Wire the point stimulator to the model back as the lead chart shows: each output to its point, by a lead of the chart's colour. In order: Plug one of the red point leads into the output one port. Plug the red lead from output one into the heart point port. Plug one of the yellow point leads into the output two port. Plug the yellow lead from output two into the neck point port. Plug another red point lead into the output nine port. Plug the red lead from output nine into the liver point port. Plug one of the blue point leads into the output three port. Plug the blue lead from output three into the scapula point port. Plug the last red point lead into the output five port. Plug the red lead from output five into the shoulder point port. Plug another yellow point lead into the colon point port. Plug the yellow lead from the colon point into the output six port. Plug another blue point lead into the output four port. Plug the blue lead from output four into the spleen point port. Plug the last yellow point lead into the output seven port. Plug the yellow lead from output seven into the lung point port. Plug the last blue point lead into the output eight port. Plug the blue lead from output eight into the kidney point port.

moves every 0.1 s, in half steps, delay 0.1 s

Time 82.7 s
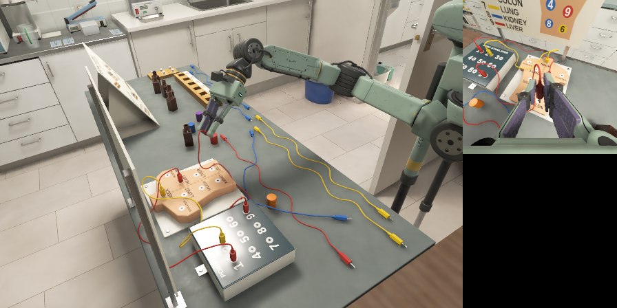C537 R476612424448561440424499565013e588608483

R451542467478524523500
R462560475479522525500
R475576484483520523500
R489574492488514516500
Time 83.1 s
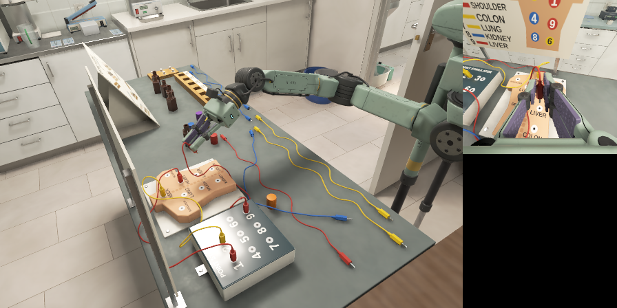C537 R466619418431543442435498576013e589619484

R501558497
R503538501
R501520502
R497510499
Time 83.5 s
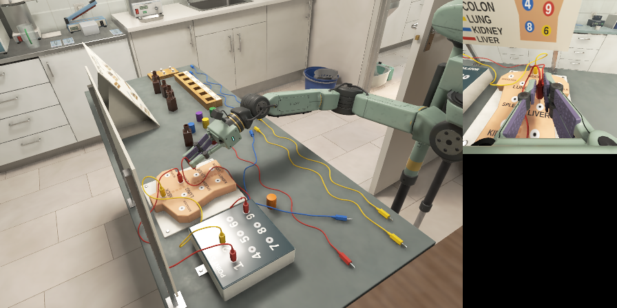C537 R465631417424535445440498580013e592628486

R497506499
R499504498
R500502500
hold
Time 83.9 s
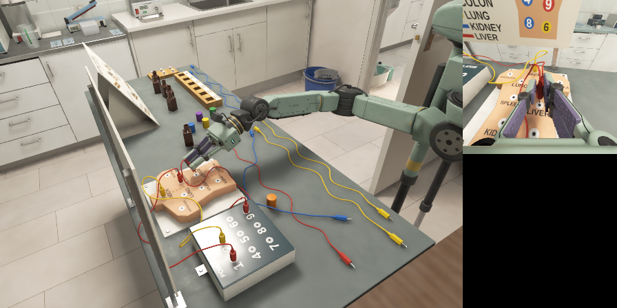C537 R464633417424535445440498580013e592629486

hold
R500504500
R501510502
R498514501
R498514501
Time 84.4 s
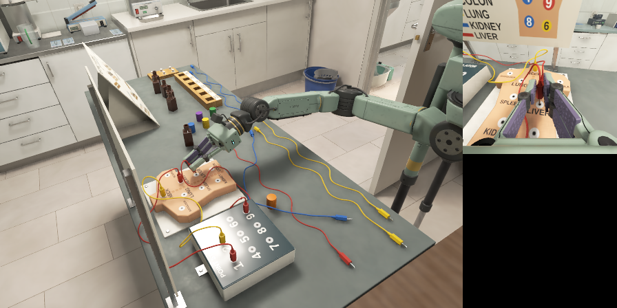C537 R464634417425535445440498580013e592629486

R501510502
R506504503
R510502506500500500500
R511504508
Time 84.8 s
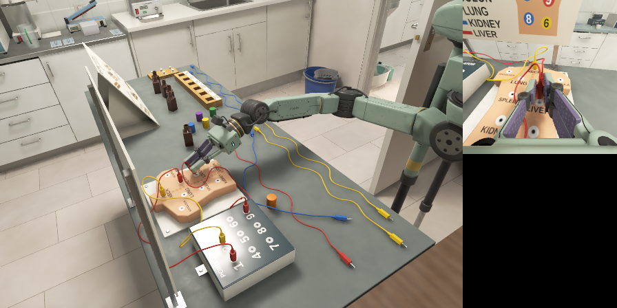C537 R465635417424535445440498580013e593630486

R511504508
R508504507
R505506504
hold
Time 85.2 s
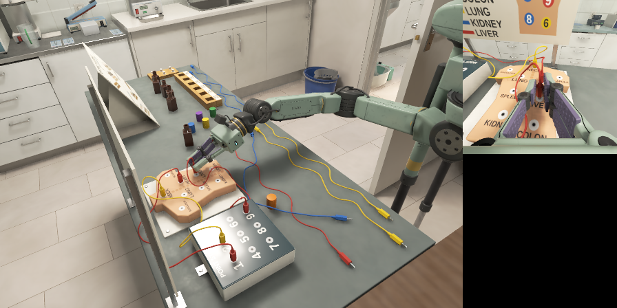C537 R466635418424534445440498580013e595631487

R500506500
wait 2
R499508498502500499493
R499512498
R499518498501500497500
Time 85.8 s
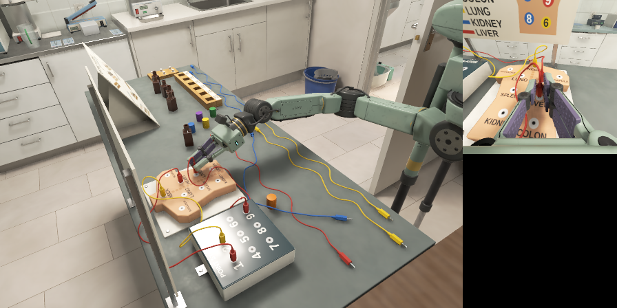C537 R467636419424534445440498580013e595631487

R500524500
R500524500503500496500
R499526498
R497526499505500493500
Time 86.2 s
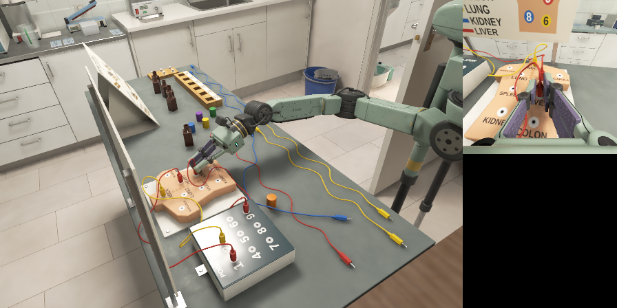C537 R467637419424534445441498580013e595632487

R497518499506500490500
R500510500503500494500
R500504500500500500500
R500502500496500502500
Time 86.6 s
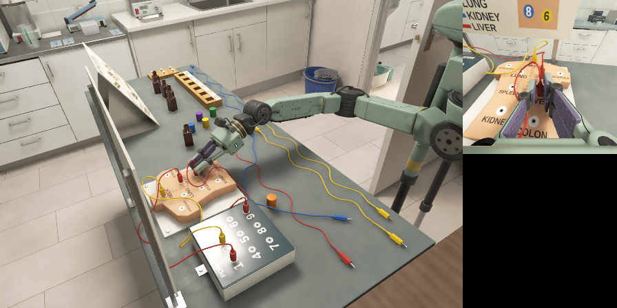C537 R466638418425537445441497580012e594631487

hold
R500502500
hold
hold
R500502500500500500510
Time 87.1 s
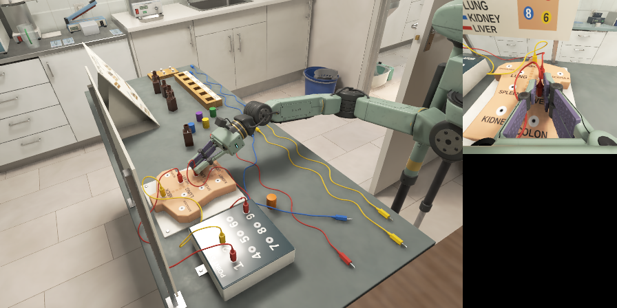C537 R467638418424535445441498580012e595632487

R500502500500500500508
hold
hold
R510494506
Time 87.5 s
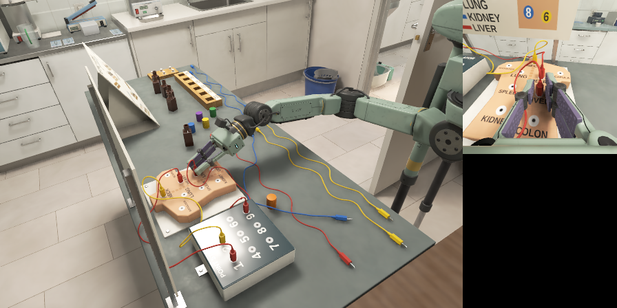C537 R467639418424535445441498580021e595632487

R528486519
R550470530502500499500
R568454529504502495500
R577442516508508489500
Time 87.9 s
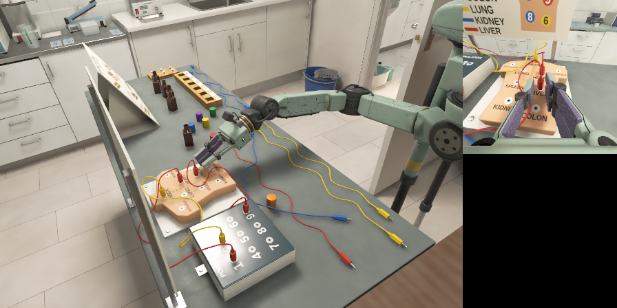C537 R474634423424536446441498581021e600631490

R572438495512514480500
R566438476515518474500
R562440464518520470500
R562450460516520471500
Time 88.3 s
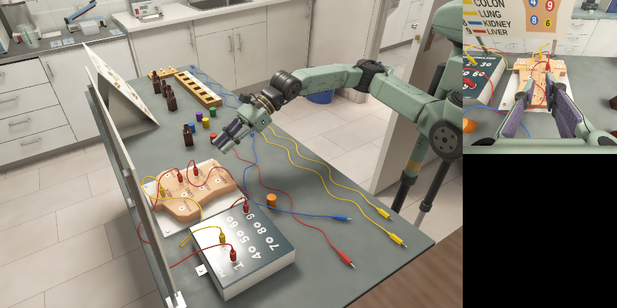C537 R488622421425551457450498586021e609611495

R561464458513520470500
R561482458512520468500e487414468
R564494454512520468500e472448470
R562508455511520469500e458480473
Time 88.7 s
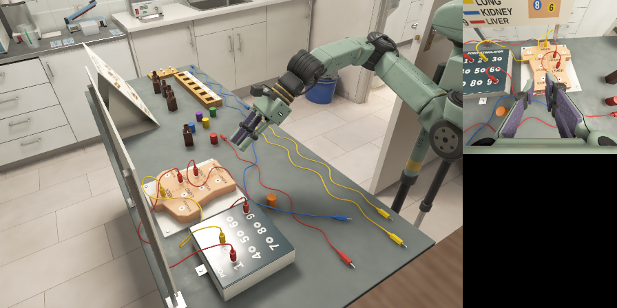C537 R501616413433570474463499593021e609588490

R561516458511522469500e446498472
R560520459508522468500e444496469
R561522458508522468500e444498467
R561522458506522469500e446494463
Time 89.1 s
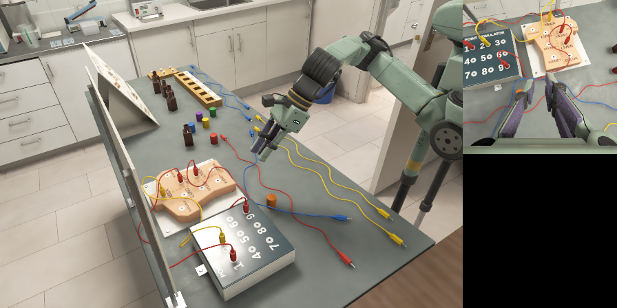C537 R514619404447584488477499597021e600586484

R563522457505522468500e442504461
R565524456504522469500e444504460
R567526455503522467500e453496459
R571526455501524468500e463484461
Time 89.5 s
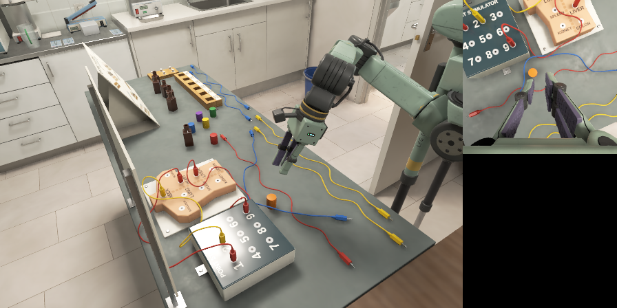C537 R527624396465593498493500600021e589586477

R573526454499524469500
R576528452497524470500
R580530450497524470500
R578526451496522472500
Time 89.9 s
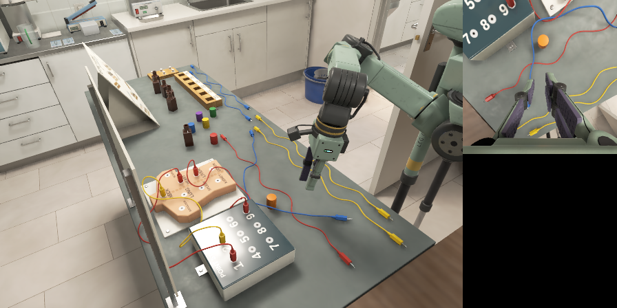C537 R542629386485599501510500599021e583583470

R571518455497518477500
R551512468496512484500
R525510484498506492500
R509508495
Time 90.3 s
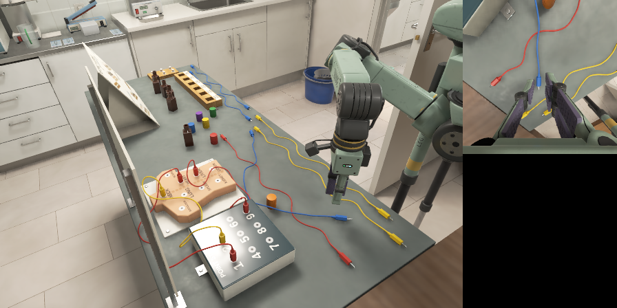C537 R555633378499600501522500598021e579581465

R502506499
hold
R500502500
hold
hold
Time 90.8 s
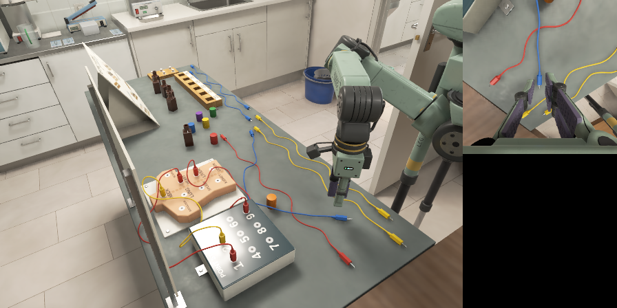C537 R556634378500600500522500598021e579582465

hold
R502524499
R504550498500502500500
R505564497
R504560498
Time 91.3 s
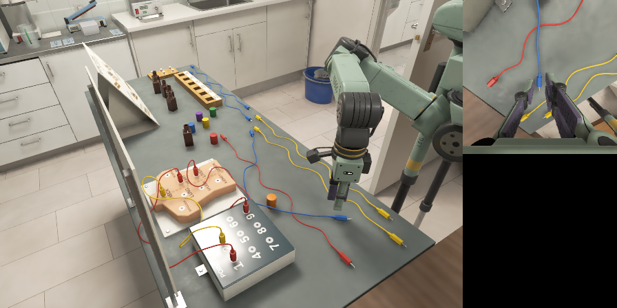C537 R556639378500600500522500597021e578583465

R502548499
R500534500
R500520500
hold
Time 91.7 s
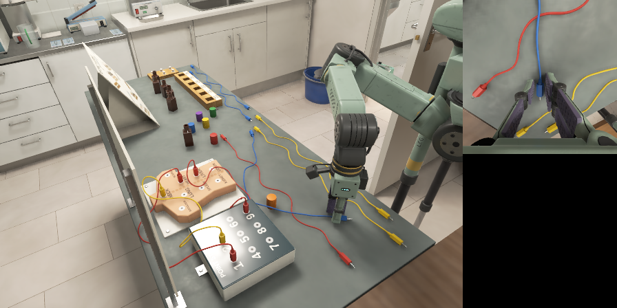C537 R556649378500600500523500597021e577587466

R500502500
hold
R500500500499502498500
hold
R500500500500500500500
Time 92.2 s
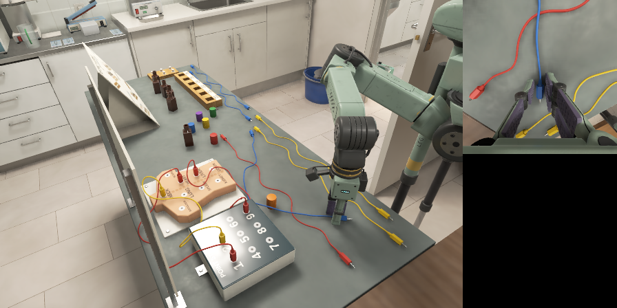C537 R557650378500600500523500597021e576588466

R500500500500500500491
hold
R500500500500500500500
hold
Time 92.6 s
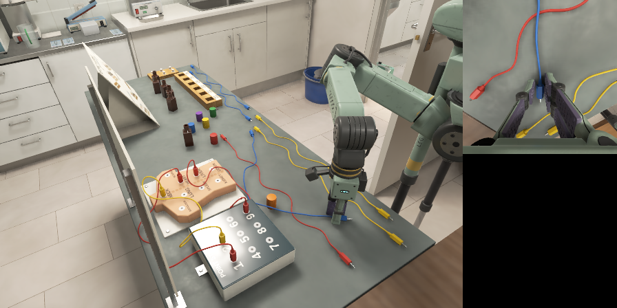C537 R557650378500600500523500597015e576588466

R500496500
R492470498500496504500
R481440494501490511500
R469416489502482517500e500474484
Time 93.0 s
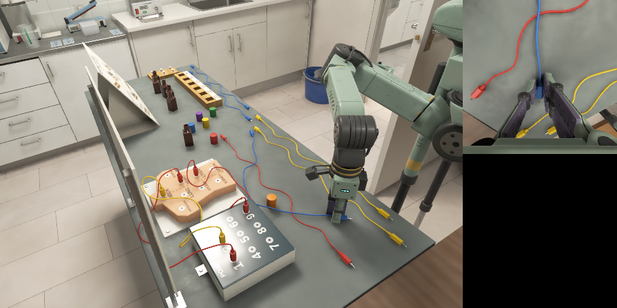C537 R556648377499600500522500597013e577587466

R460410485503474523500e487496480
R453414484504472528500e485500481
R451422485502470529500e493490483
R449432485502470529500
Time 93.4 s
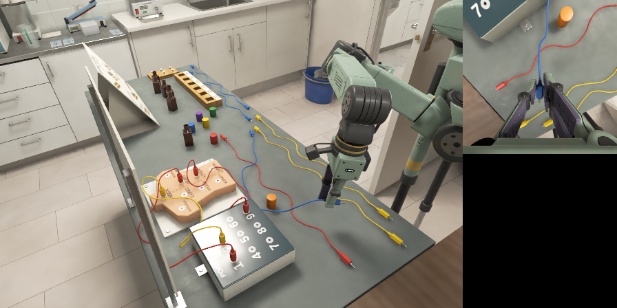C537 R548630375484599500506501600013e576584462

R446442484500470530500
R440454482497472529500
R437462484496470530500
R436472487495470528500
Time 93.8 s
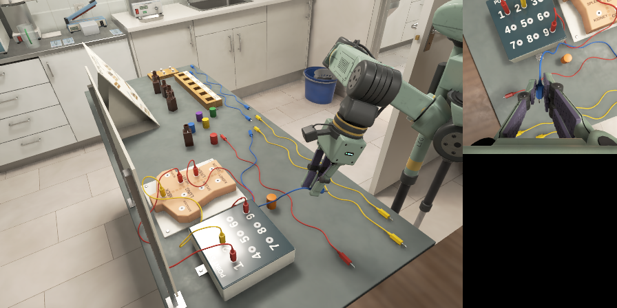C537 R537618372465593495485500599013e576582461

R436480487493470529500
R438488486490472528500
R439492488489472526500
R437494488487470527500
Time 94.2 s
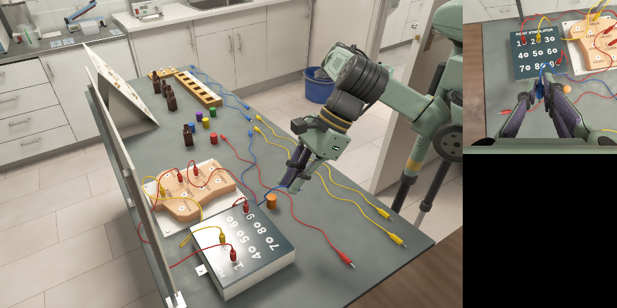C537 R524613369450585482465499594013e575587464

R438494490487470527500
R436496491486470525500
R436496491484472525500
R434498492481470524500
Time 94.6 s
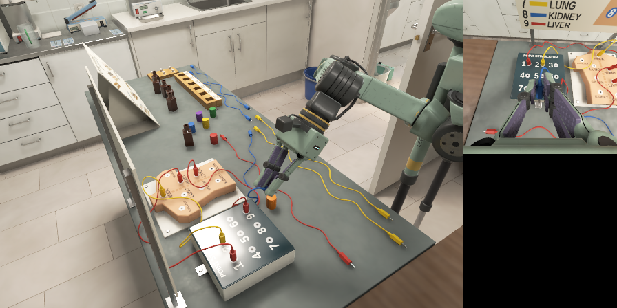C537 R511612367441572464446498584013e575598469

R435498494480470522500
R429500495480470522500
R425504495479470520500
R425518495477470521500
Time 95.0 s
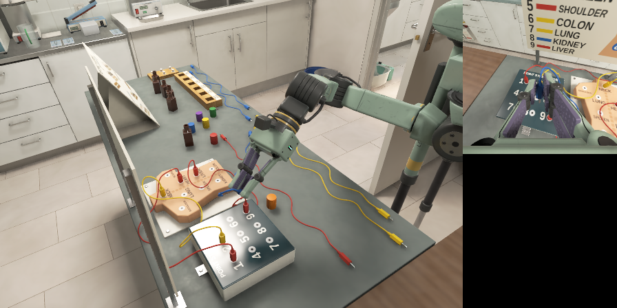C537 R497611365441557443430498571013e575613471

R429532495476472520500
R440556498479476516500
R457572500482480512500
R479568502489488508500
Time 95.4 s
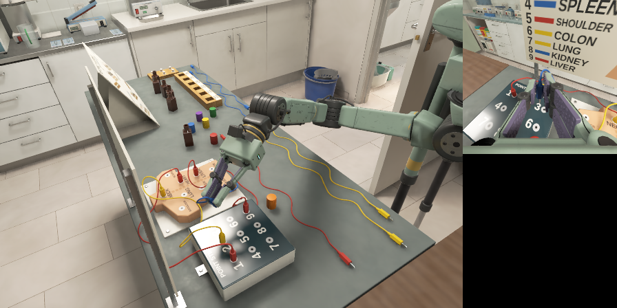C537 R483617364448540424417498556013e573632468

R495552503
R501528502
R500514500
R499506498
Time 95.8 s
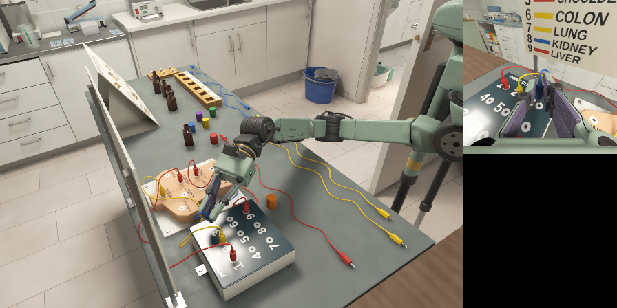C537 R480628365451534420414497552013e575644466

R501504497
R501502497
hold
hold
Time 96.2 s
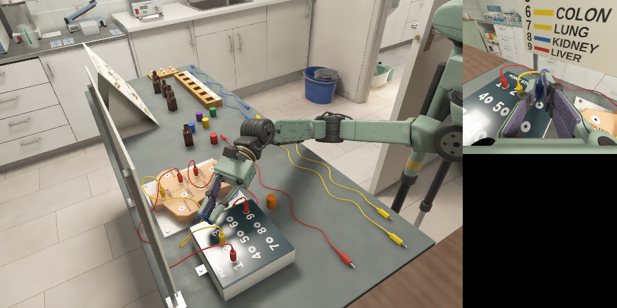C537 R480629365451534420414497552013e575644466

hold
R500506500
R499510498
R499514498
R499516498
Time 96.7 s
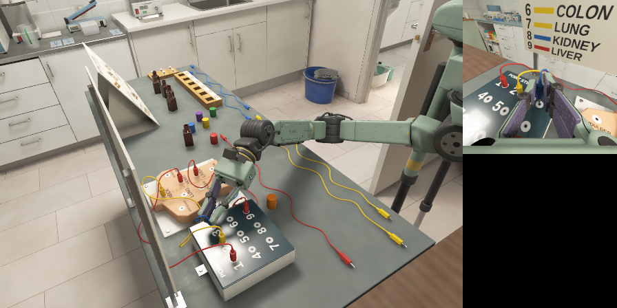C537 R480630364451534420414497552013e575645466

R501512502
R503504505
R506502511
R507502512
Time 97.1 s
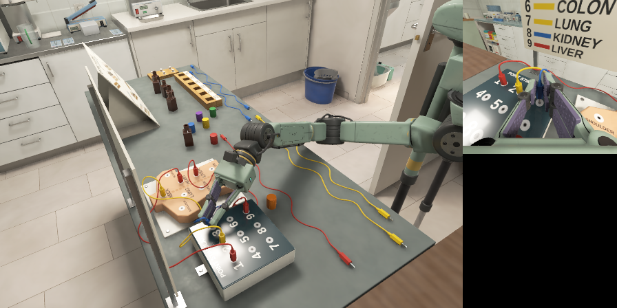C537 R480632365451534420414497552013e575646466

R507504512
R506504511
hold
R501506502
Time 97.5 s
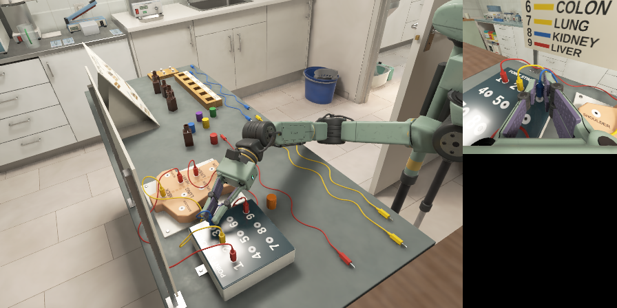C537 R481632367450534420414497552013e577647467

hold
hold
hold
R499506498501498497493
R499510498
